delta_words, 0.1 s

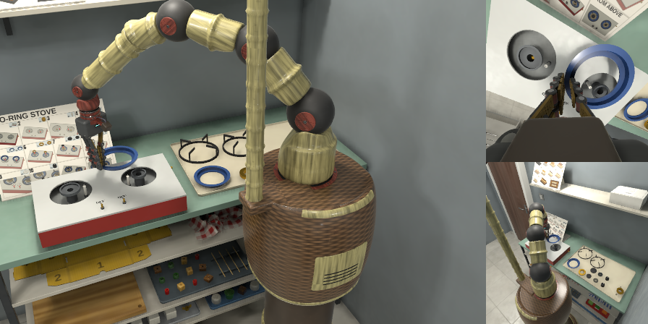R -485 910 1386, 1 100 -1, 59 0 81, 11. Base. Camera 1079, 0 55 84, 100 -1 0

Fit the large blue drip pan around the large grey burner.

R left 46 up 2 near 38 ccw 3 close 5 B500500500
